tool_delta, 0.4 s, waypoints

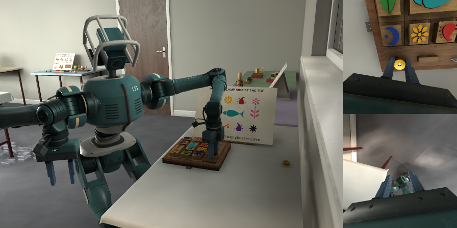R -339 412 746, -1 100 0, -99 -1 -12, 46. L 162 533 1137, -1 100 1, 63 0 77, 27. Base. Camera 580, -1 29 96, 100 4 0

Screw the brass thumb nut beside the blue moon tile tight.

R501500500 L498498501500500604491 B500500500
